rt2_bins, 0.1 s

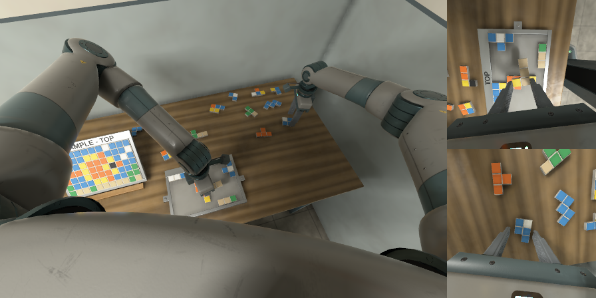R 722 -233 41, -2 0 -100, 100 6 -2, 63. L 317 113 76, 1 -1 -100, -84 -55 0, 48. Base. Head 9 62. Camera 122 9 770, 46 7 -88, 15 -99 0

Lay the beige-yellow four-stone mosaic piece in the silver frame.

0 128 128 128 128 128 128 130 119 129 122 127 129 120 180 128 128 128 128 128
